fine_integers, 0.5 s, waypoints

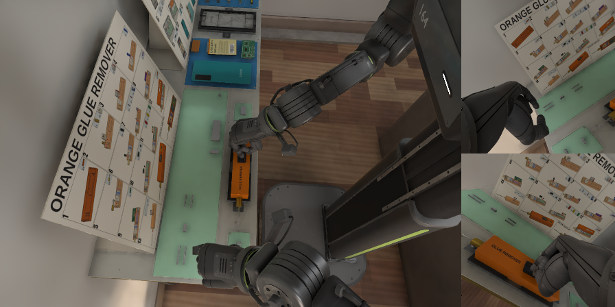R 348 -23 50, 2 12 -99, 100 -7 1, 0, tips 18 37 68, 15 38 104, 5 37 62, -9 34 56, -19 32 51. L 382 219 128, 0 -20 -98, -100 0 0, 6, tips 15 -26 90, 15 -53 91, 5 -37 62, -9 -33 55, -18 -33 50. Base. Camera 369 298 687, 1 -45 -89, -100 -6 2
34815,-2315,4954,-22418,-20836,-1496,0,1766,3709,6766,1493,3759,10351,480,3653,6236,-866,3395,5575,-1900,3206,5058,38183,21912,12826,21127,-21172,2211,630,1463,-2605,9028,1488,-5331,9134,541,-3659,6230,-862,-3330,5510,-1775,-3254,4977,0,0,0

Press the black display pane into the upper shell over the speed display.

34516,-2305,3934,-22400,-20822,-1310,0,1782,3663,6763,1385,4289,10466,478,3653,6227,-841,3398,5619,-1897,3207,5049,38222,21945,12815,21122,-21164,2202,653,1472,-2611,9028,1484,-5322,9126,538,-3675,6177,-865,-3335,5527,-1742,-3256,4976,-1,-1,1
